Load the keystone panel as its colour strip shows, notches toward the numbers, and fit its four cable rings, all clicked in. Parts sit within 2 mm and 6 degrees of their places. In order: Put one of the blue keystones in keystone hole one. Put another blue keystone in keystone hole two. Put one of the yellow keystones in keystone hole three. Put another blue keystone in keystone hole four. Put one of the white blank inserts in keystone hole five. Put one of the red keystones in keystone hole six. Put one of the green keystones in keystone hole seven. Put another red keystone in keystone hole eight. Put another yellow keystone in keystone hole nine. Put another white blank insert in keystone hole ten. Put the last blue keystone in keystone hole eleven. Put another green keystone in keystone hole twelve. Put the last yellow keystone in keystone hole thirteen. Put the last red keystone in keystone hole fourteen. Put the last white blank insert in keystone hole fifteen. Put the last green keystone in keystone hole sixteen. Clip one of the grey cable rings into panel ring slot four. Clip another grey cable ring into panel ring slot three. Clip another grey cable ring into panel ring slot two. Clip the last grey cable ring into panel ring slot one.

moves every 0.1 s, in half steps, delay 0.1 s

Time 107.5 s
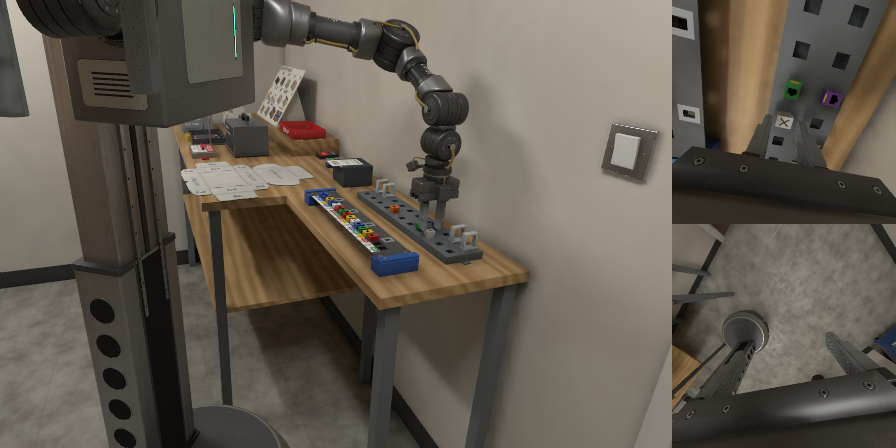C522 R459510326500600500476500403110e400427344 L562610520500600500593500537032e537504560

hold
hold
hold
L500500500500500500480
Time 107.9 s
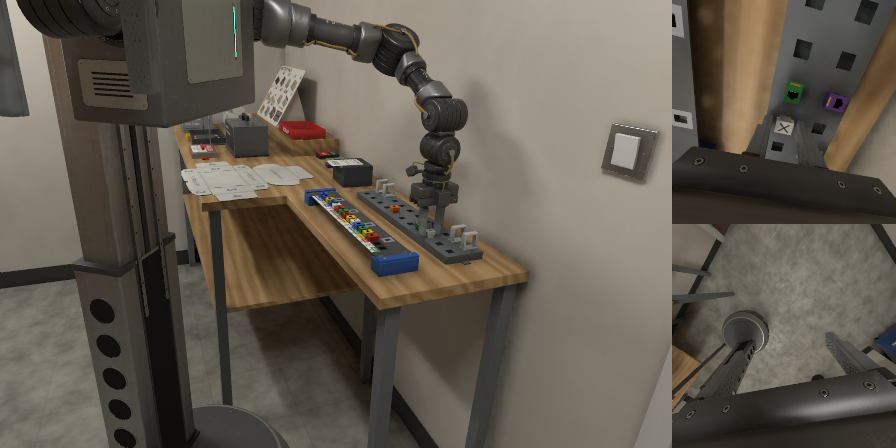C522 R459510326500600500476500403110e400427344 L562612520500600500593500537032e536505560

hold
hold
hold
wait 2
L500474500
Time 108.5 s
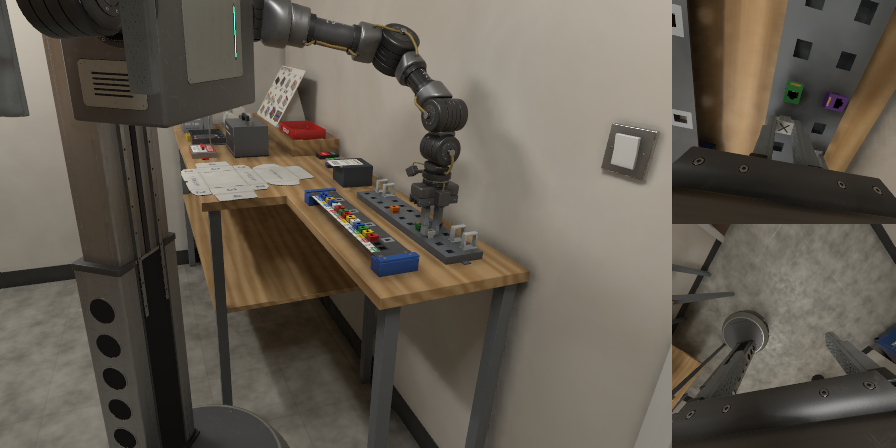C522 R459510326500600500476500403110e400427344 L562612520500600500593500537022e536505560

L496452498
L488446492
L470462483500500500500
L445476466e504484493
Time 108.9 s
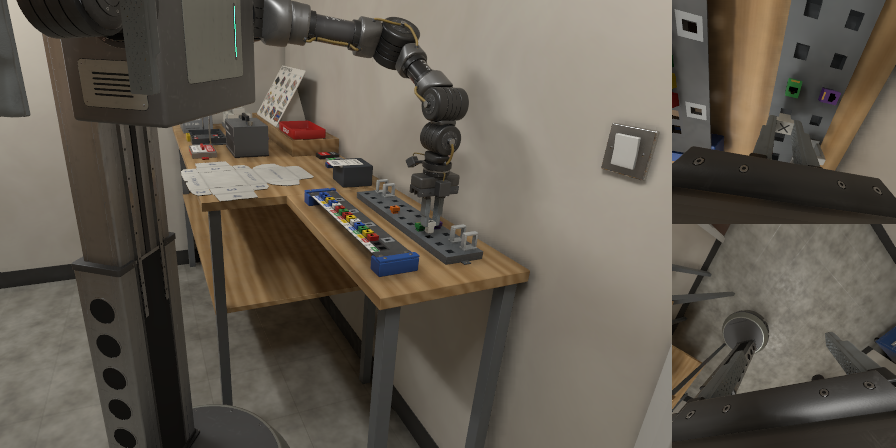C522 R459510326500600500476500403110e400427344 L561604519500600500593500537022e537499563

L424492451e504498482
L410498442e506508470
L405502440e506512465
L407502441
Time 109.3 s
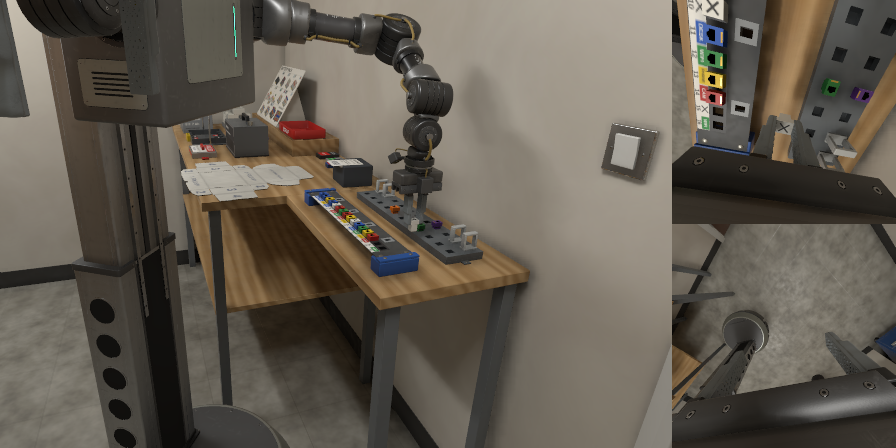C522 R459510326500600500476500403110e400427344 L545602508500600500593500537022e538499558

L412506448
L431508459
L458508472
L479510488
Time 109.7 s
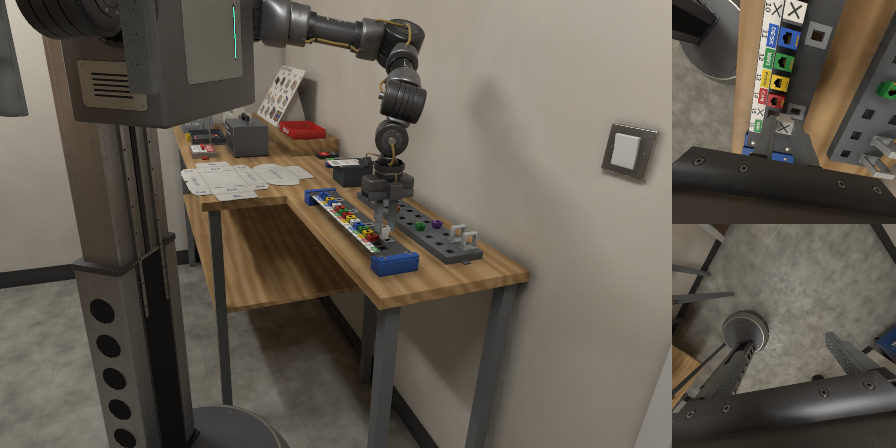C522 R459510326500600500476500403110e400427344 L529603498500600500593500537022e538503549

L493514496
L500518500
L502520501
hold
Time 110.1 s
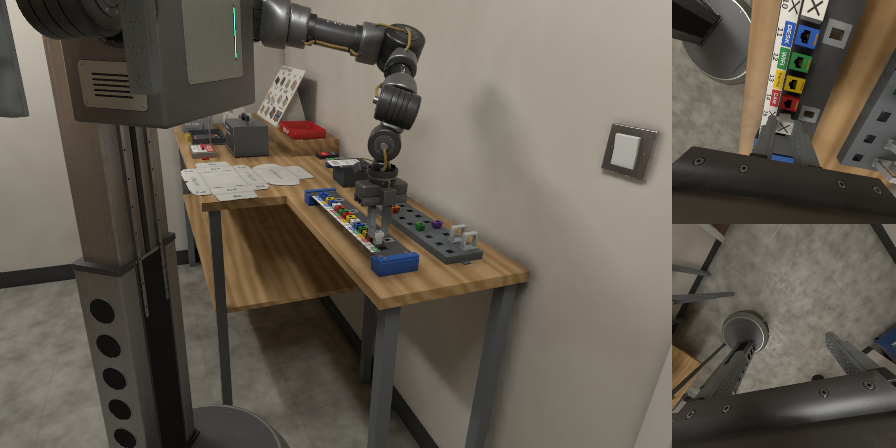C522 R459510326500600500476500403110e400427344 L527606497500600500593500537022e538506548

L500506500
L500500500
hold
L500500500
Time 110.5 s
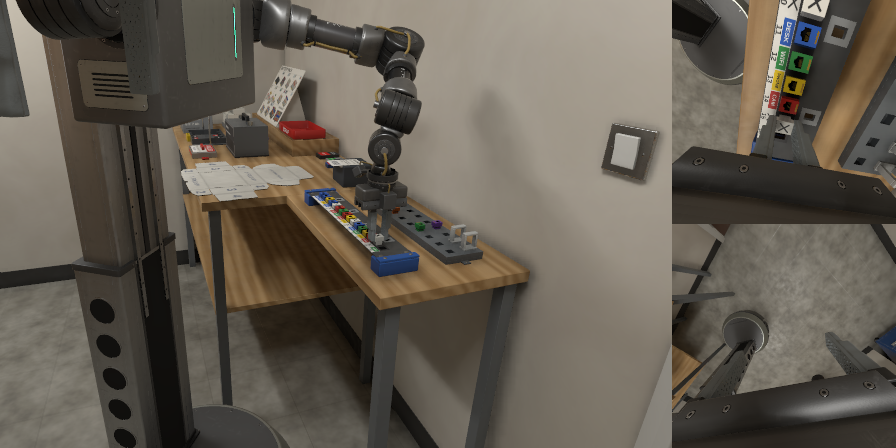C522 R459510326500600500476500403110e400427344 L527607497500600500593500537022e538506548

L500510500
L500522500
L500528500
L500524500
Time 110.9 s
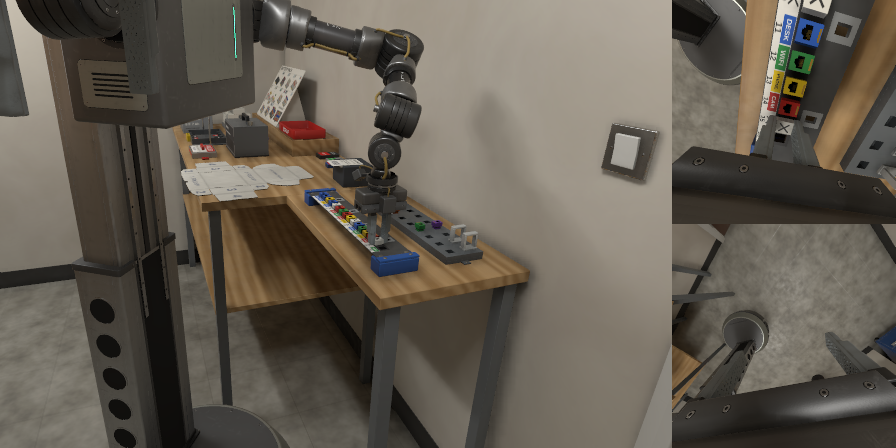C522 R459510326500600500476500403110e400427344 L527610498500600500593500537022e537508548

L500512500
L500500500
L500498500e502492496
hold
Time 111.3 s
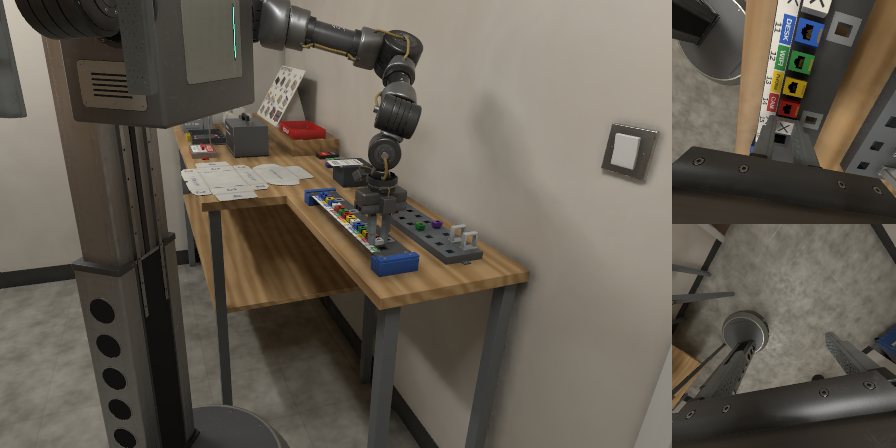C522 R459511326500600500476500403110e400427344 L527610498500600500593500537022e538508548

hold
hold
L500500500500500500510
hold
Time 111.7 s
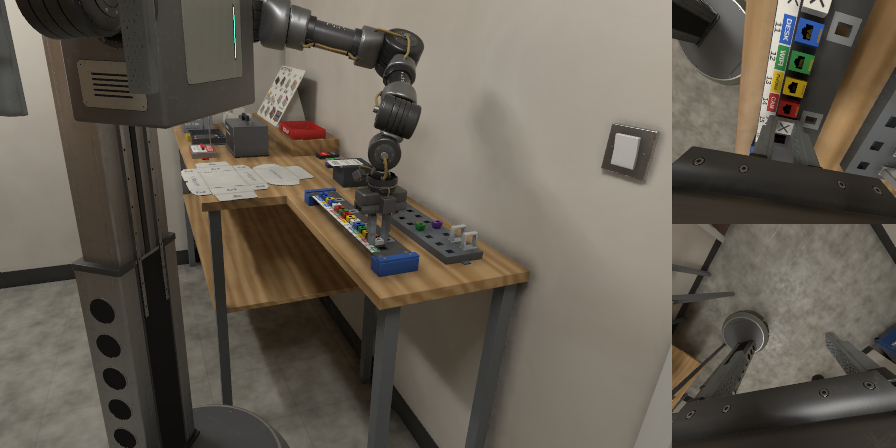C522 R459510326500600500476500403110e400427344 L527610498500600500593500537022e538508548

L500498500
L498492499
L500480500
L501468503500502500500
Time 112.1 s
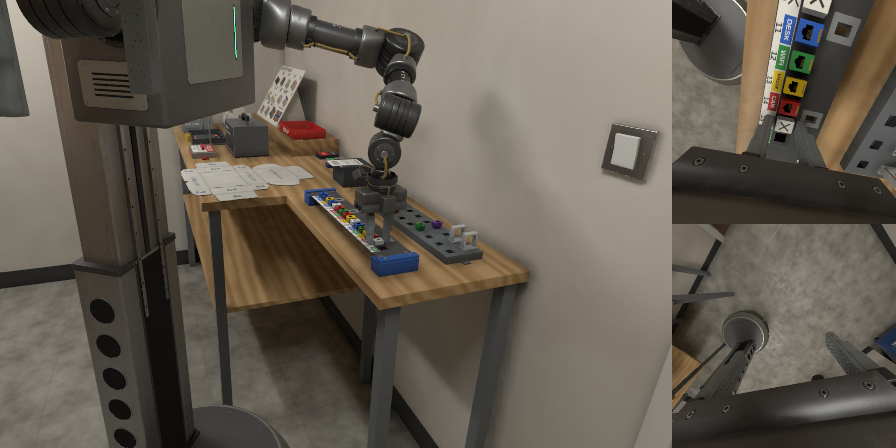C522 R459510326500600500476500403110e400427344 L527608497500600500593500537032e538506548

L508470511500512500500
L519478520500528500500
L539490539500554500500
L552498557500576500500
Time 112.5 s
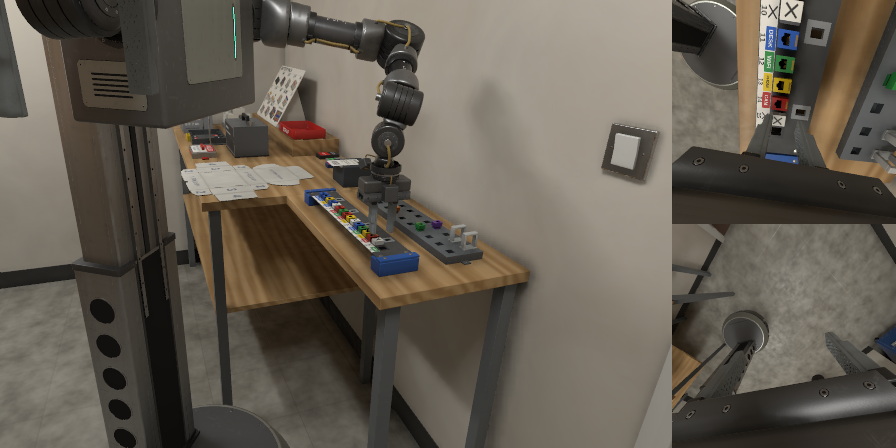C522 R459510326500600500476500403110e400427344 L531603501500600500599500517032e538502553

L562500569500590500500e495470555
L566500570500594500500e495464547
L567500571500598500500e491476549
L565504568500598500500e488492552
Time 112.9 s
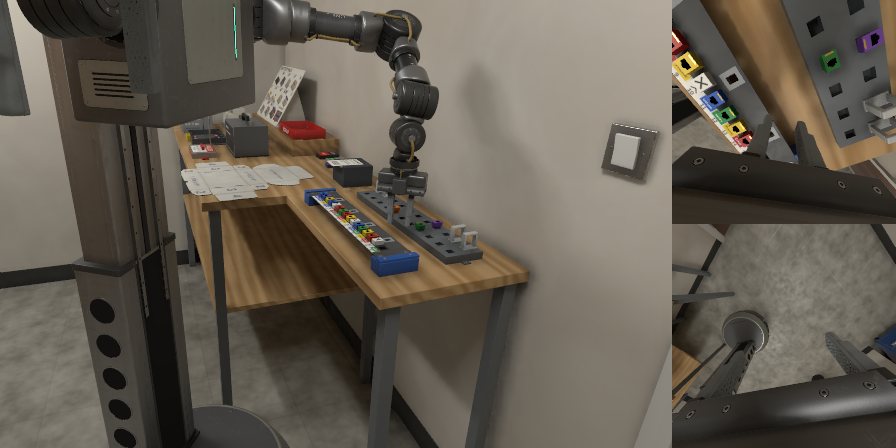C522 R459510326500600500476500403110e400427344 L545603516500600500588500453032e537496563

L563510567500594500500e486512547
L558516562500588500500e487512536
L545516549500566500500
L529514532501544498500
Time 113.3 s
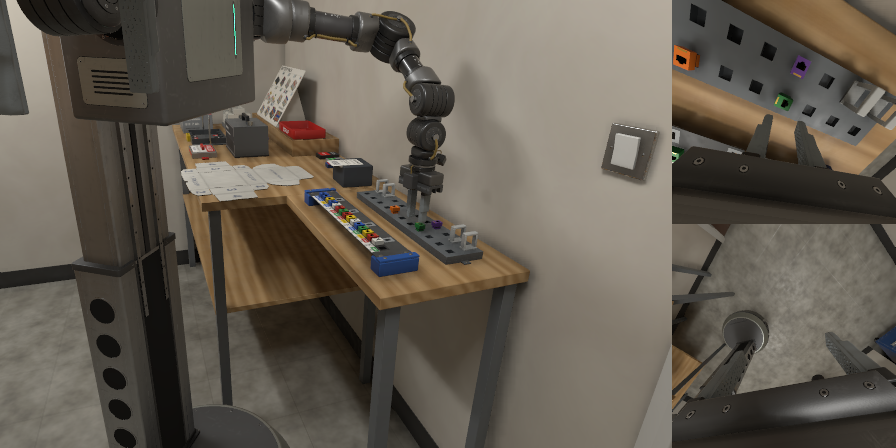C522 R459510327500600500476500403110e400426344 L556606529499600500546500411032e535498570

L513506513499522497500e497508510
hold
hold
hold
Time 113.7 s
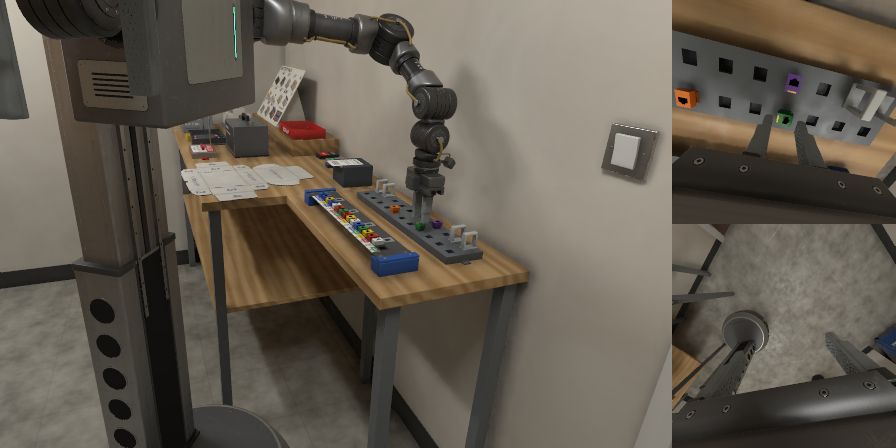C522 R459510326500600500476500403110e400427344 L558607530500600500537500407032e534498572

L500514500
L500526500
L500528500
L500520500
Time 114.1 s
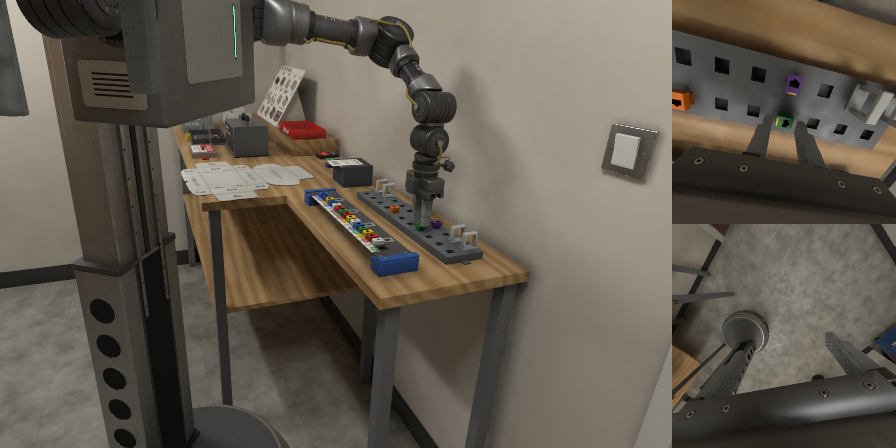C522 R459510326500600500476500403110e400427344 L558611530500600500537500407032e534501571

hold
hold
hold
L500500500500500500480
hold
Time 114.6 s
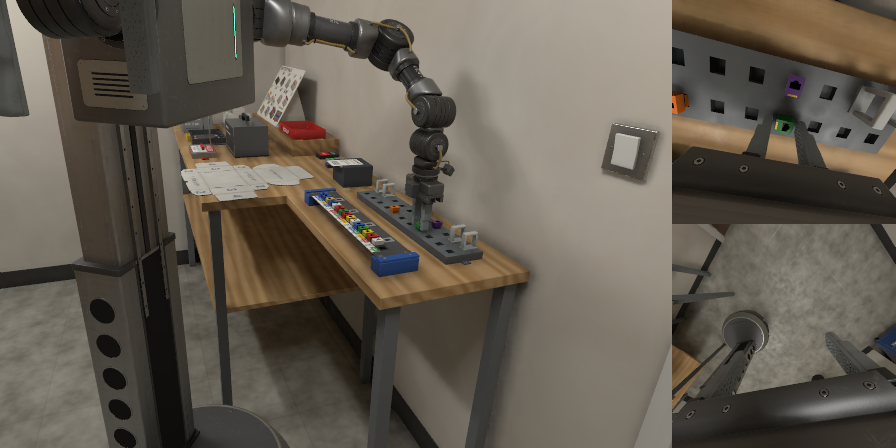C522 R459510326500600500476500403110e400427344 L558612530500600500537500407032e534502570

hold
hold
hold
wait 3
L500474500
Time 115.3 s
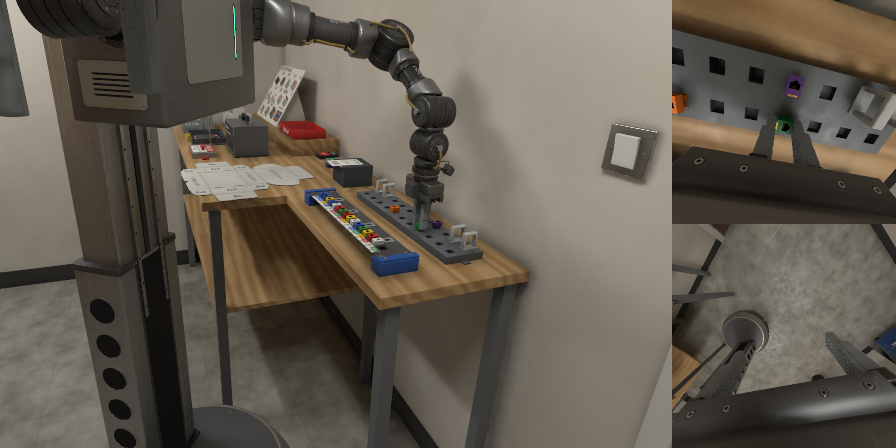C522 R459510326500600500476500403110e400427344 L558612530500600500537500407022e534502570

L498448499500502500500
L492438489500514500500
L480450477502530501500
L465462454502554501500
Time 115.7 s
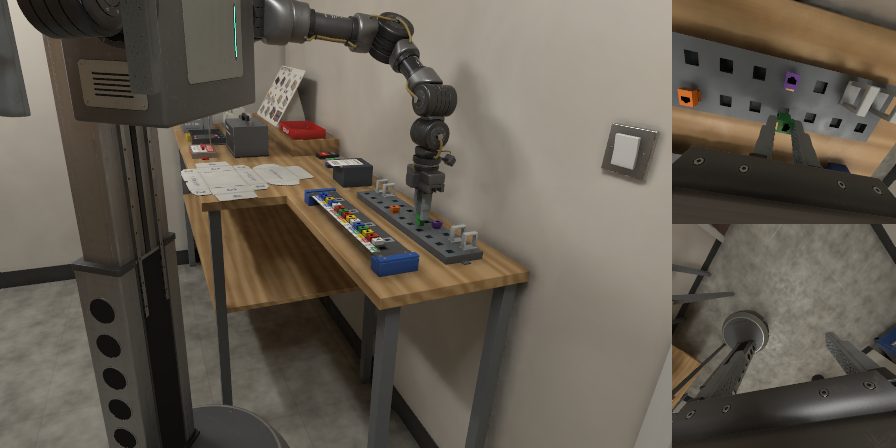C522 R459510327500600500476500403110e400427344 L557603529500600499531499405022e534495572

L452474434500574500500
L443486421500590500500e519478438
L440496419500594500500e518488428
L438502418500596500500e513512433
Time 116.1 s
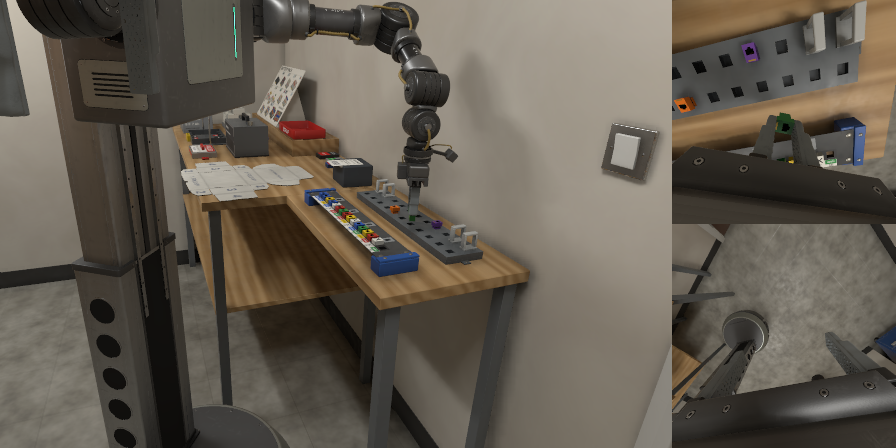C522 R459511326500600500476500403110e400427344 L547598515501600500476500403022e538491560

L438504418499596502500
L441516422499594502500
L446520424500586500500
L459524444500564500500
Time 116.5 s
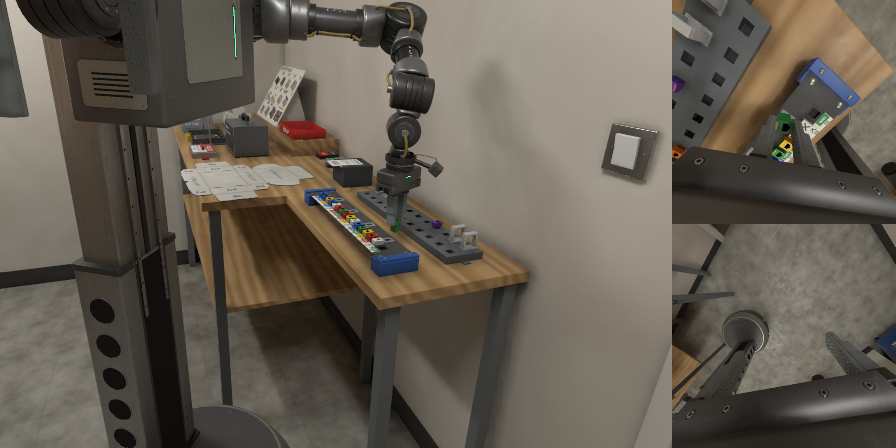C522 R459510326500600500476500403110e400427344 L535600498500600500420500440022e540494545

L473520464500542500500
L487516485500522500500
L496516496
L499518502
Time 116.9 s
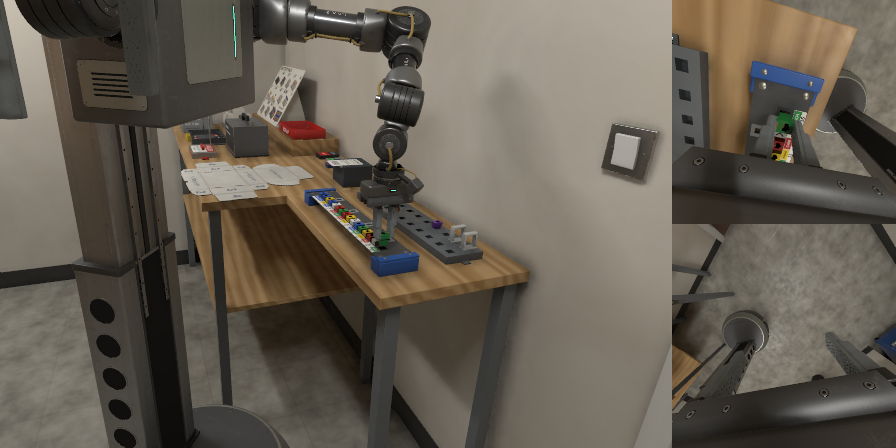C522 R459511326500600500476500403110e400427344 L530604491500600500407500464022e539497538

L501520503
L500514500
hold
hold
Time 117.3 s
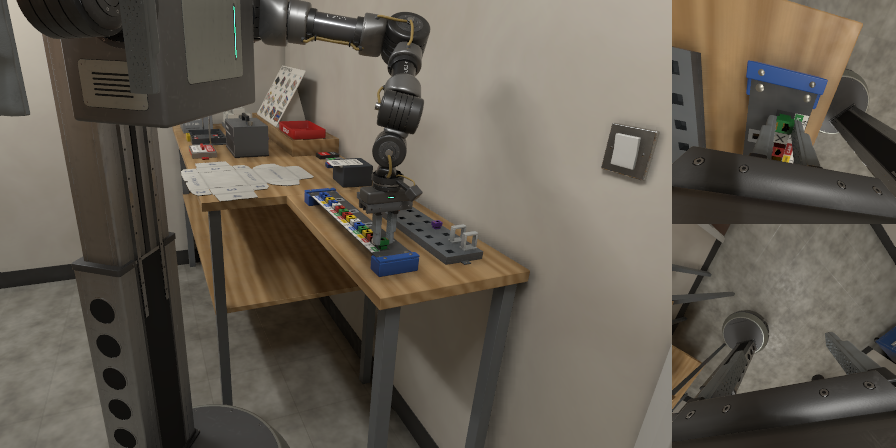C522 R459510326500600500476500403110e400427344 L530607492500600500407500463022e539499538

hold
L500510500
L500522500
L500528500
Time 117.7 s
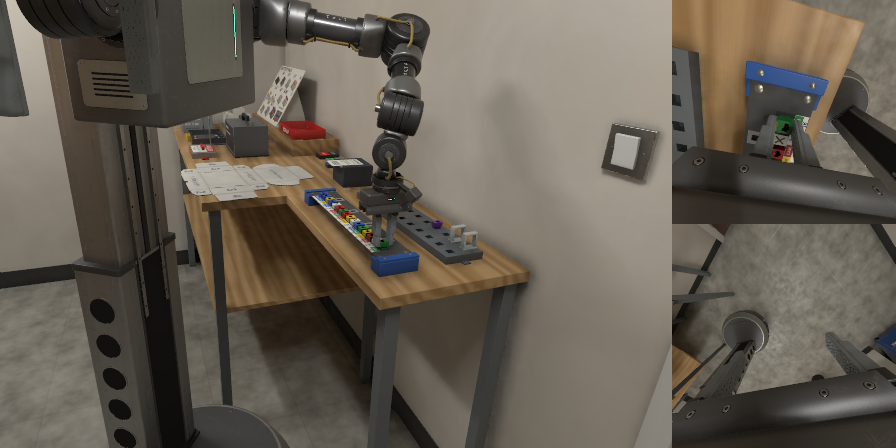C522 R459510326500600500476500403110e400427344 L530609492500600500407500463022e539501538

L500524500
L500510500
L500500500
L500496500
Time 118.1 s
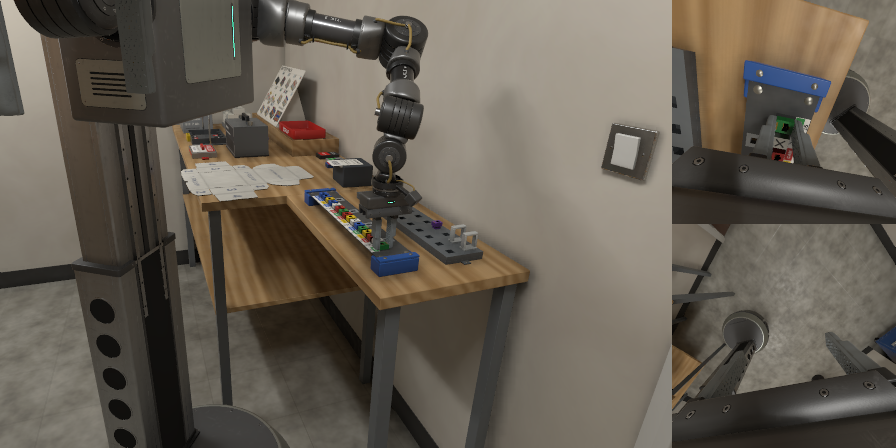C522 R459511326500600500476500403110e400427344 L530610492500600500407500463022e539502538

hold
hold
hold
L500498500500500500510
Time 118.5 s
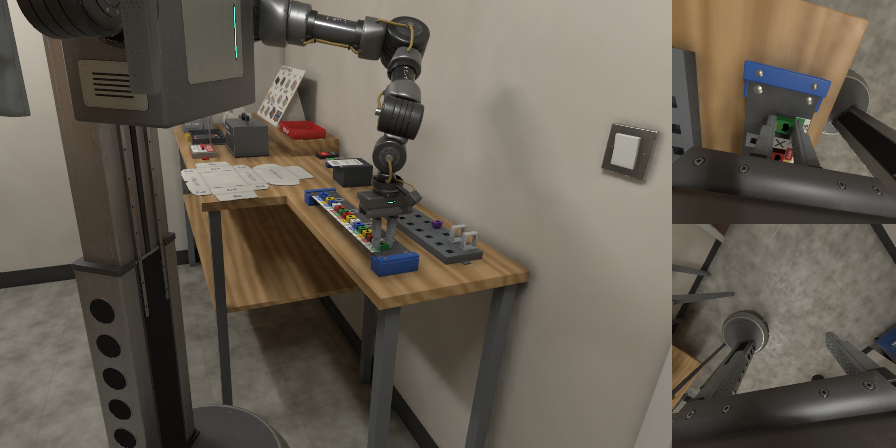C522 R459510326500600500476500403110e400427344 L530610492500600500407500463022e539502538

L500500500
L500498500
L500492500
L499470502e504472502
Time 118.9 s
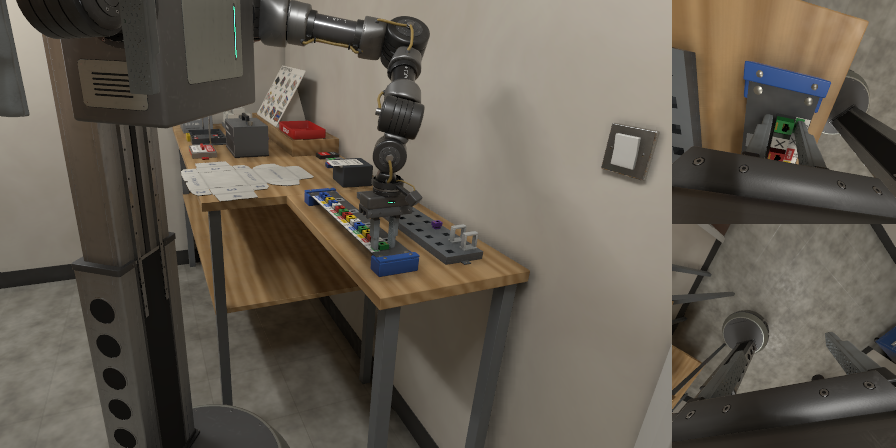C522 R459510326500600500476500403110e400427344 L530609491500600500407500463032e539501538

L502452501e505454507
L514448503
L532462507500500500516
L564480516
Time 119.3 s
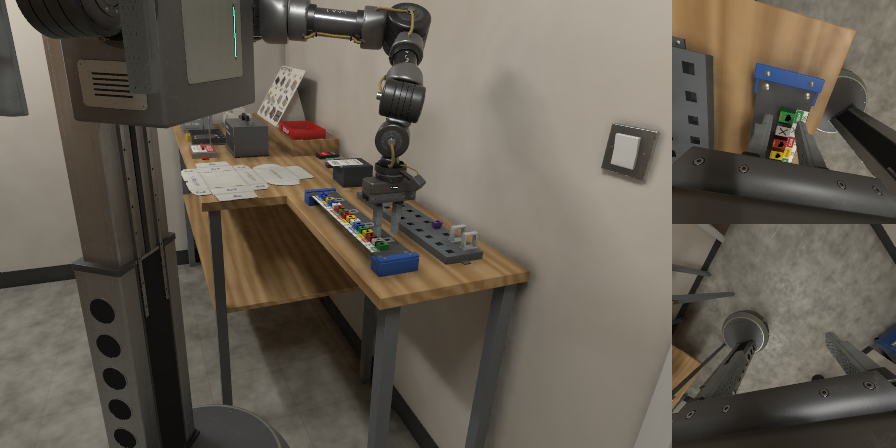C522 R459510326500600500476500403110e400427344 L533600492500600500407500463033e540493540

L592492521
L608498524
L613500524
L613500524
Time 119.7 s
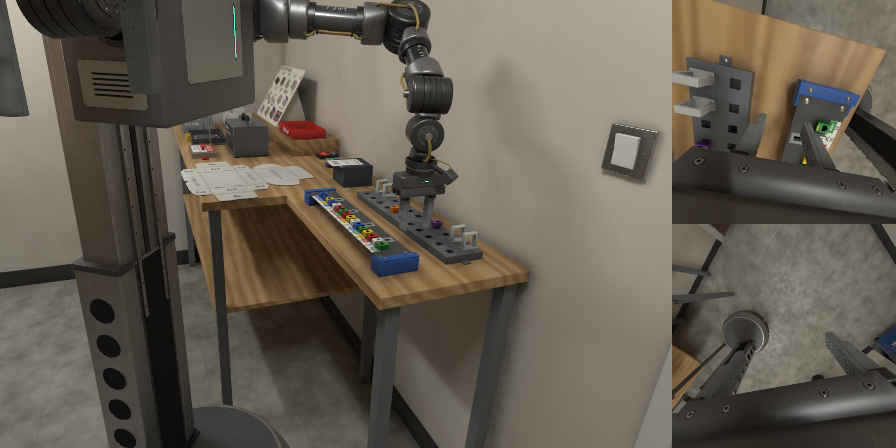C522 R459510326500600500476500403110e400427344 L554599497500600500407500463048e540491543

L613502524
L609504523
L601508521e496532467
L577510516e495538469
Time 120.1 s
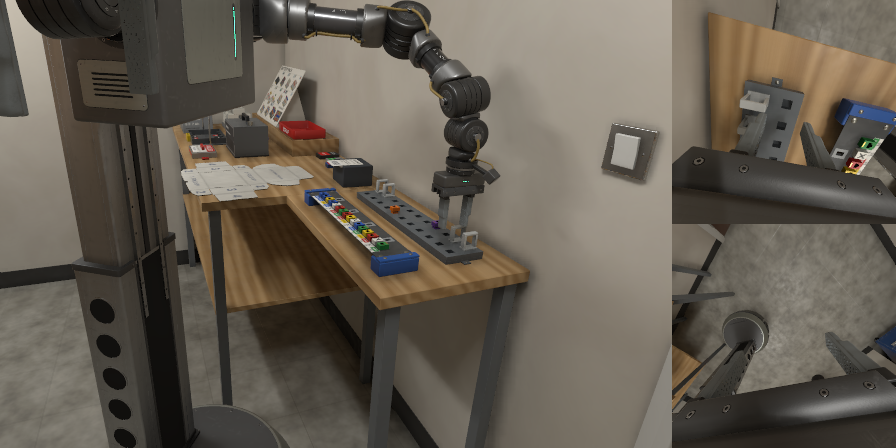C522 R459510326500600500476500403110e400427344 L576600502500600500407500463048e540495538

L550508511e496534476
L524504505
hold
hold
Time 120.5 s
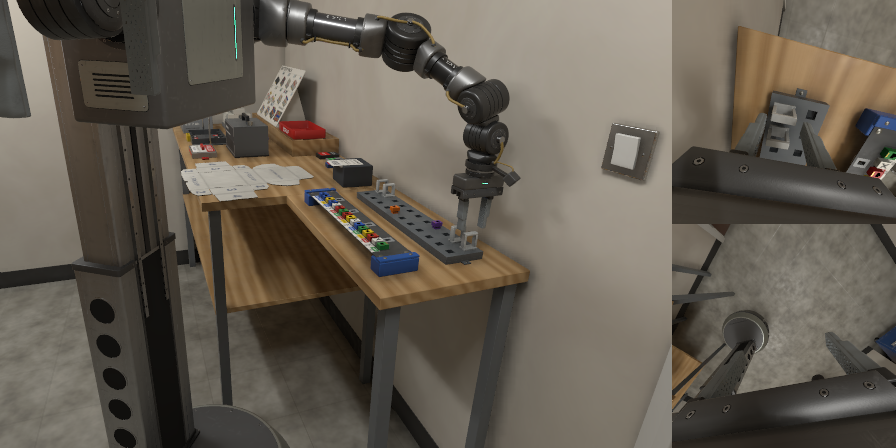C522 R459510326500600500476500403110e400427344 L583601503500600500407500463048e539500534

hold
L500520500
L500538500
L500540500
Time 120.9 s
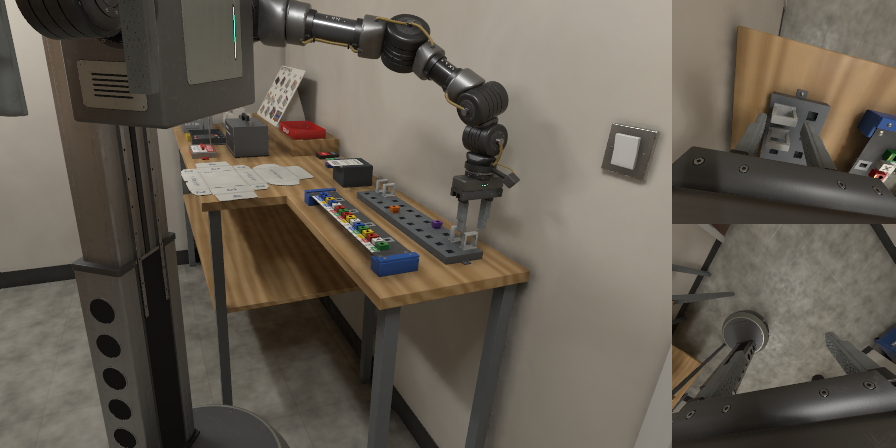C522 R459510326500600500476500403110e400427344 L583605503500600500407500463048e539503533

L500528500
L498514499
hold
L500500500
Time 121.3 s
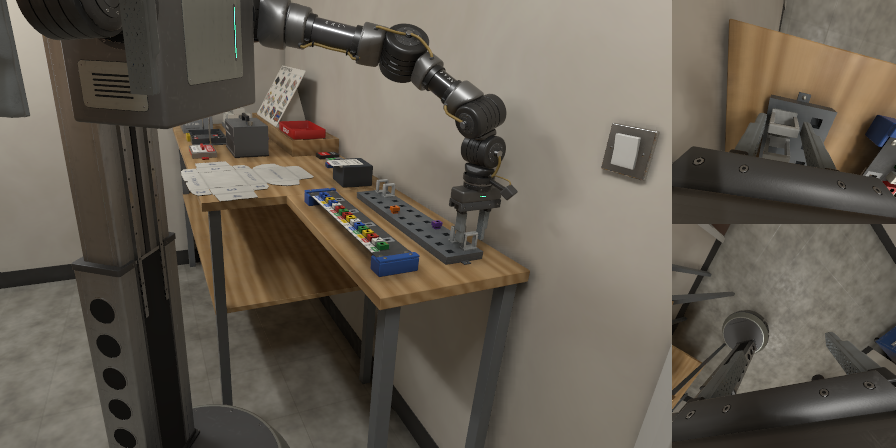C522 R459510326500600500476500403110e400427344 L583608503500600500407500463048e538506532

L502500501500500500479
L500500500
hold
hold
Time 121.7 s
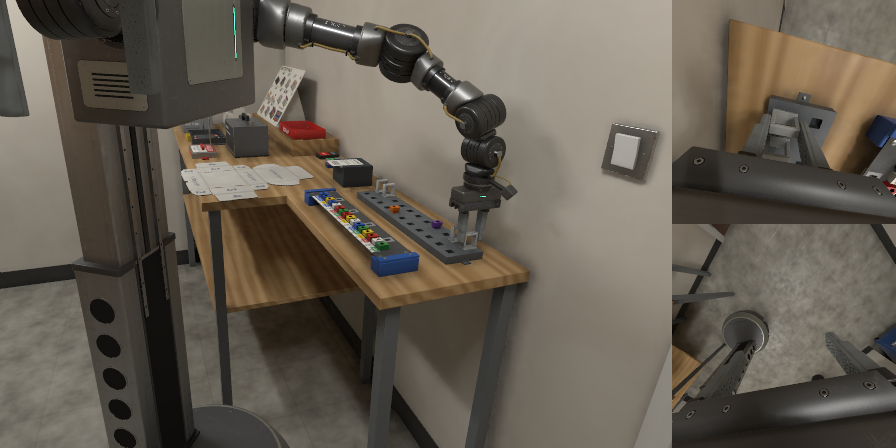C522 R459510326500600500476500403110e400427344 L583608503500600500407500463037e538506532

hold
hold
L500474500
L499452502
L488446501
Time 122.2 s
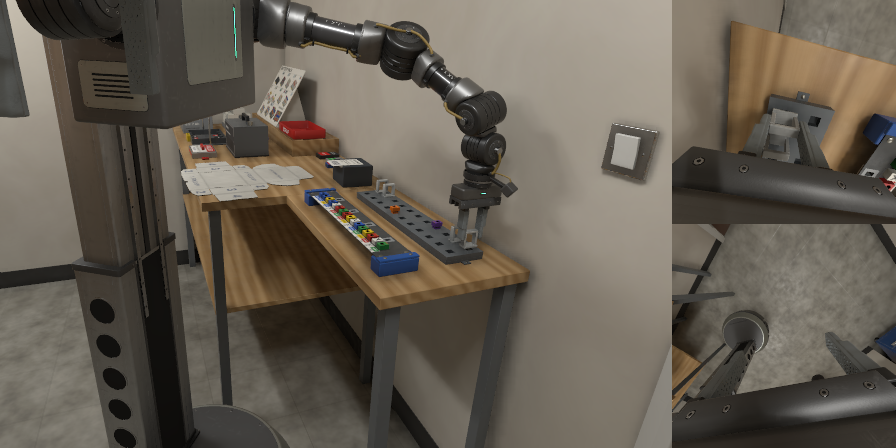C522 R459510326500600500476500403110e400427344 L583603503500600500407500463037e539502534

L470462501
L445478502
L420492503
L402498501
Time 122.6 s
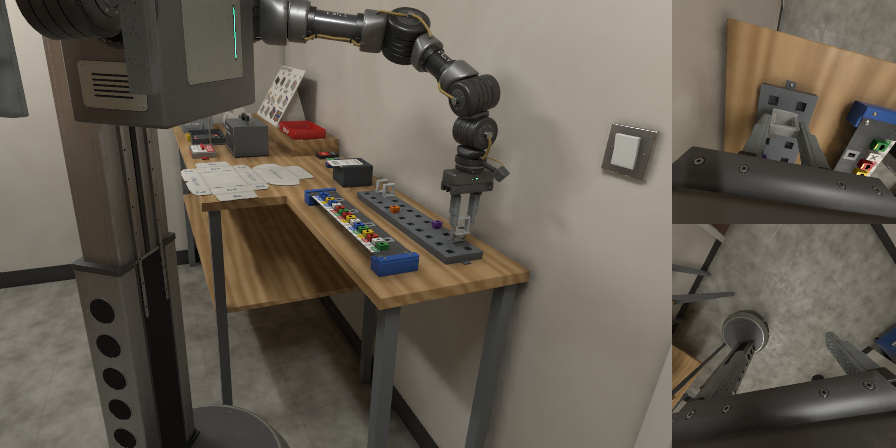C522 R459510326500600500476500403110e400427344 L572598503501600500407501463037e540496544

L390500501
L386500501
L386500501
L393504501
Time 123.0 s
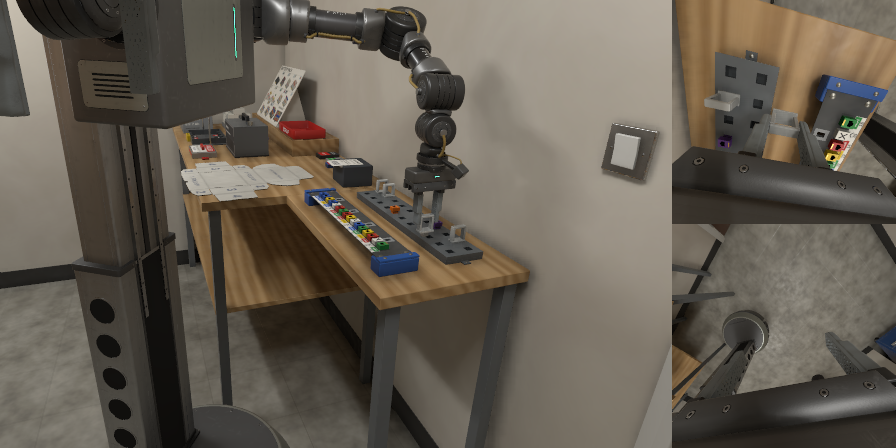C522 R459510326500600500476500403110e400427344 L550598504501600500407501463037e539495553

L406508500
L433508500
L459508502e500504496
L482510500
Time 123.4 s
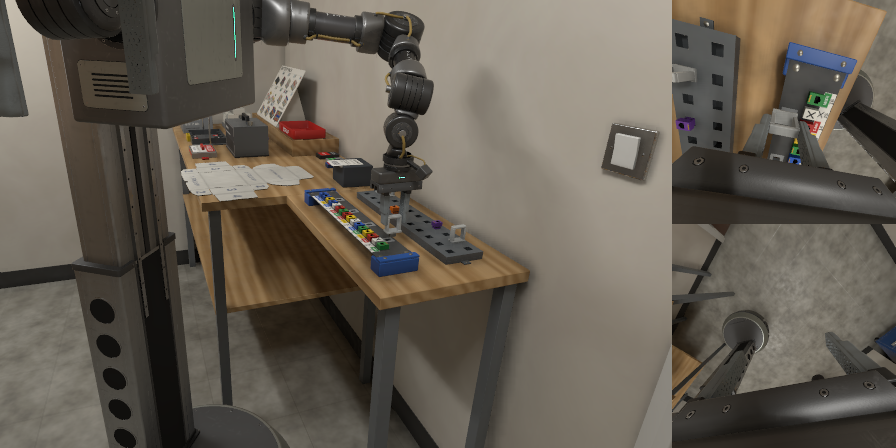C522 R459510326500600500476500403110e400427344 L535600504500600500407500463037e538497555

L494512499499500502500
L499516502
L499516502
L500512500
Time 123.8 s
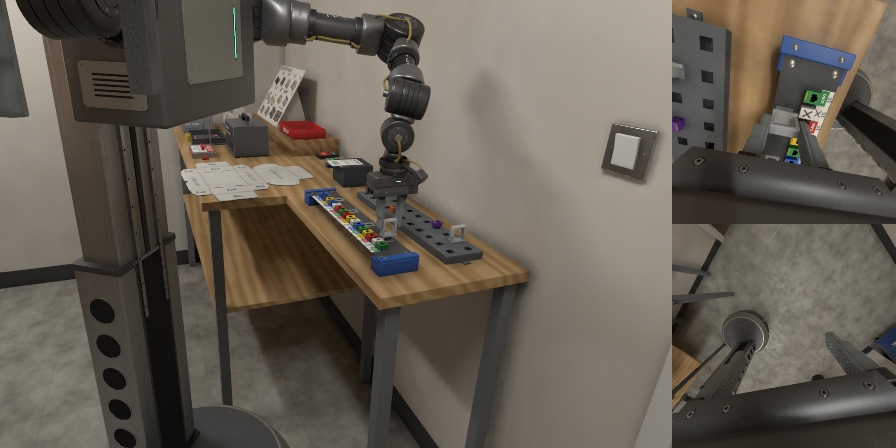C522 R459510326500600500476500403110e400427344 L534603504500600500407500463037e538499554

hold
L500500500
hold
L500500500
L500510500
L500520500
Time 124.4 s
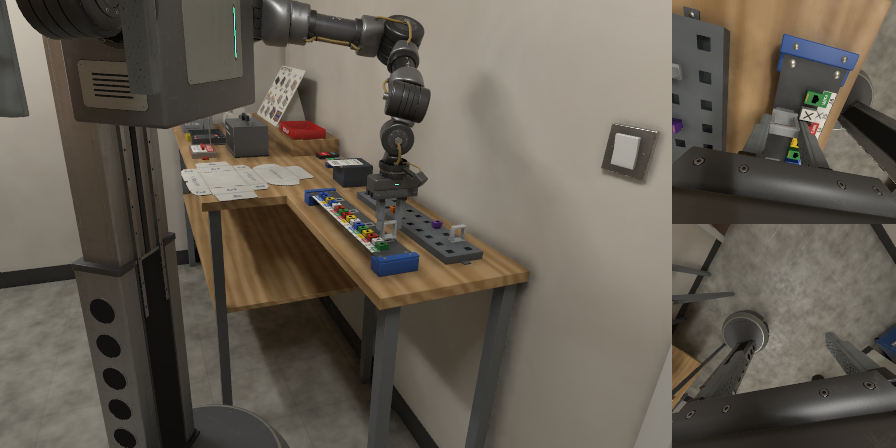C522 R459510326500600500476500403110e400427344 L534603504500600500407500463037e538500554

L500524500
L500526500
L500514500
L500500500
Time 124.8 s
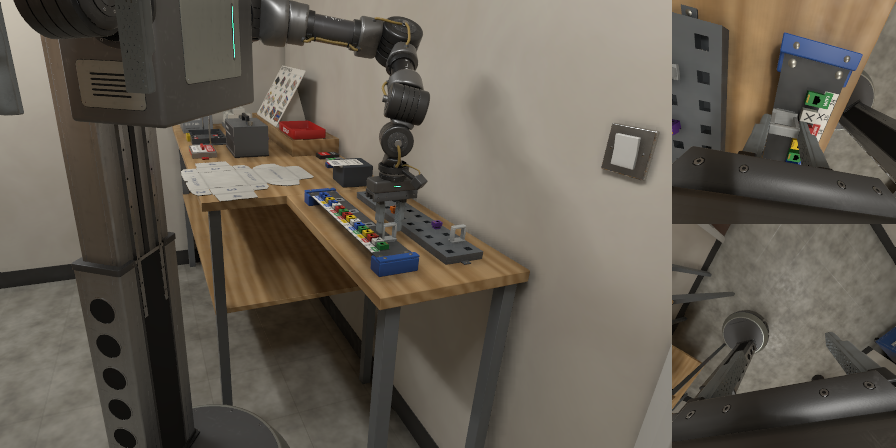C522 R458510326500600500476500403110e400427344 L534604504500600500407500463037e538501554

L500496500
hold
hold
hold
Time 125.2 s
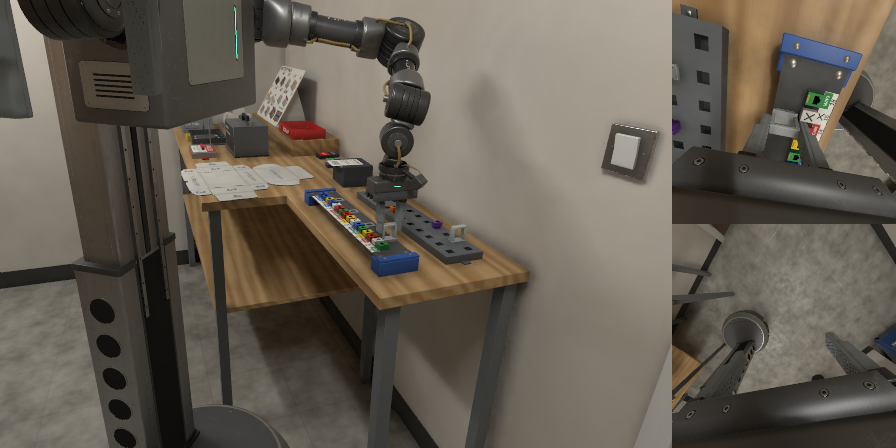C522 R459510326500600500476500403110e400427344 L534604504500600500407500463037e538501554

L500498500500500500510
L500500500
L500498500
L498492499
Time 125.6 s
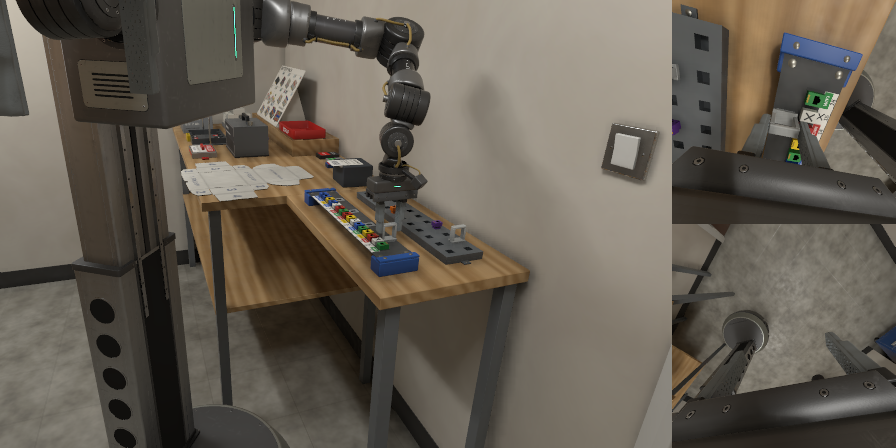C522 R459510326500600500476500403110e400427344 L534604504500600500407500463047e538501554

L498476499
L502462501
L512464504
L523474507
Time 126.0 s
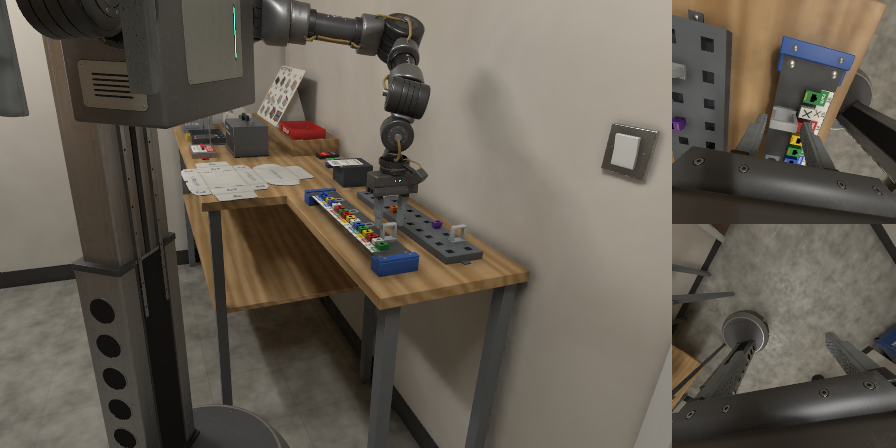C522 R459510326500600500476500403110e400427344 L534599504500600500407500463047e538497555

L546488511
L569496514
L590500520
L604500525
